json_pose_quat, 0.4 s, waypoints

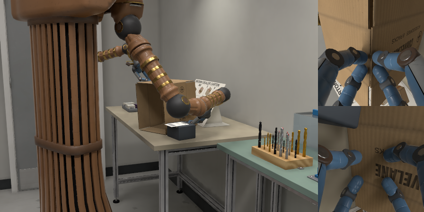R 529 -268 75, -3 83 -56, 69 42 58, 53, tips 0 -33 179, 39 1 178, 1 39 178, -32 0 179. L 518 -6 292, 2 -72 -69, -73 46 -51, 17, tips 0 17 179, 19 -3 179, 3 -20 180, -18 0 179. Base. Camera -1072 -1420 467, 75 64 -16, 65 -76 0
{"right": {"position": [0.529, -0.268, 0.075], "rotation": [0.186, -0.323, -0.823, -0.428], "gripper": 0.053, "thumb": [0.000, -0.033, 0.179], "index": [0.039, 0.001, 0.178], "middle": [0.001, 0.039, 0.178], "ring": [-0.032, 0.000, 0.179]}, "left": {"position": [0.518, -0.006, 0.292], "rotation": [0.146, 0.368, -0.842, 0.366], "gripper": 0.017, "thumb": [0.000, 0.017, 0.179], "index": [0.019, -0.003, 0.179], "middle": [0.003, -0.020, 0.180], "ring": [-0.018, 0.000, 0.179]}, "base": [0.000, 0.000, 0.000]}

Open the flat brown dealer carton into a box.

{"right": {"position": [0.531, -0.325, 0.129], "rotation": [0.236, -0.297, -0.752, -0.539], "gripper": 0.050, "thumb": [0.000, -0.035, 0.179], "index": [0.035, 0.000, 0.179], "middle": [0.000, 0.035, 0.179], "ring": [-0.035, 0.000, 0.179]}, "left": {"position": [0.521, -0.109, 0.272], "rotation": [0.131, 0.374, -0.856, 0.331], "gripper": 0.002, "index": [0.014, 0.004, 0.179], "middle": [-0.005, -0.012, 0.177], "ring": [-0.016, -0.004, 0.179]}}
